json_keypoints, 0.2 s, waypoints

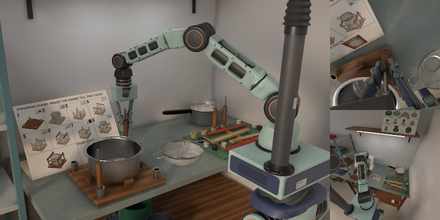R 588 285 1009, 0 -1 -100, -15 -99 1, 18. Base. Camera -655 961 1551, 77 -55 -32, -58 -82 1
{"arm": {"points": [588.5, 285.4, 1129.3, 591.0, 303.4, 1009.2, 585.4, 265.6, 1009.5]}, "base": [0.0, 0.0, 0.000]}

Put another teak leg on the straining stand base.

{"arm": {"points": [588.5, 284.8, 1124.4, 589.7, 293.9, 1004.3, 586.8, 274.1, 1004.4]}}
